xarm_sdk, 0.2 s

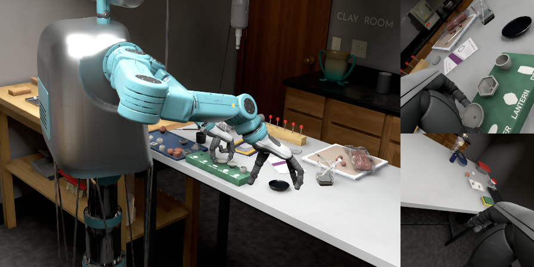R 323 -504 222, 0 1 -100, 91 -42 0, 96, tips 15 -12 123, 21 106 124, 4 106 125. L 453 44 40, -1 -2 -100, -100 3 1, 23, tips 15 -20 124, 15 -73 125, 7 -44 71. Base. Camera -394 -1588 829, 39 85 -35, 91 -41 4
right.set_servo_cartesian([323.3, -503.7, 221.9, -179.9, -0.3, 65.1])
right.set_gripper_position(850)
right.move_thumb(15.0, -12.0, 123.1)
right.move_index(21.2, 105.6, 124.2)
right.move_middle(4.0, 106.3, 125.3)
left.set_servo_cartesian([453.5, 43.8, 40.4, 179.7, -1.4, -91.8])
left.set_gripper_position(205)
left.move_thumb(15.3, -20.4, 124.2)
left.move_index(14.7, -73.1, 124.8)
left.move_middle(6.6, -43.9, 70.8)
base.move(0.0, 0.0, 0.0)

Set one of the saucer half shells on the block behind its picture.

left.set_servo_cartesian([453.9, 43.6, 40.8, 179.9, -0.7, -91.8])
left.set_gripper_position(218)
left.move_thumb(15.3, -18.9, 124.2)
left.move_index(14.7, -74.6, 124.8)
left.move_middle(6.6, -43.9, 71.3)
base.move(0.1, 0.1, 0.0)
